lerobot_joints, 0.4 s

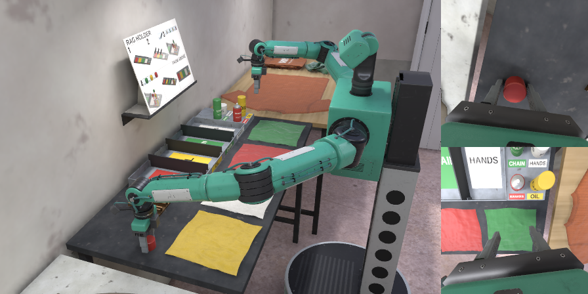R joints 116 63 -103 101 -77 98 -151, 554 -389 225, 0 0 -100, 16 -99 0, 63. L joints 99 59 -117 62 103 -75 10, 653 601 18, 0 0 -100, 16 -99 0, 53. Torso joints 553. Base. Camera 43 1472 922, 32 -82 -47, -94 -35 -3
{"right_j1.pos": 116.3, "right_j2.pos": 63.3, "right_j3.pos": -102.6, "right_j4.pos": 101.4, "right_j5.pos": -76.5, "right_j6.pos": 98.2, "right_j7.pos": -151.3, "right_grip.pos": 58, "left_j1.pos": 98.9, "left_j2.pos": 59.0, "left_j3.pos": -116.8, "left_j4.pos": 62.3, "left_j5.pos": 103.3, "left_j6.pos": -75.1, "left_j7.pos": 9.9, "left_grip.pos": 48, "t1.pos": 552.5, "forward.pos": 0.0, "left.pos": 0.0, "turn_left.pos": 0.0}

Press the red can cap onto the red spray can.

{"right_j1.pos": 116.3, "right_j2.pos": 63.3, "right_j3.pos": -102.6, "right_j4.pos": 101.3, "right_j5.pos": -76.5, "right_j6.pos": 98.2, "right_j7.pos": -151.3, "right_grip.pos": 58, "left_j1.pos": 98.8, "left_j2.pos": 59.0, "left_j3.pos": -116.8, "left_j4.pos": 62.1, "left_j5.pos": 103.3, "left_j6.pos": -75.1, "left_j7.pos": 9.8, "left_grip.pos": 43, "t1.pos": 552.5, "forward.pos": 0.0, "left.pos": -0.1, "turn_left.pos": 0.0}
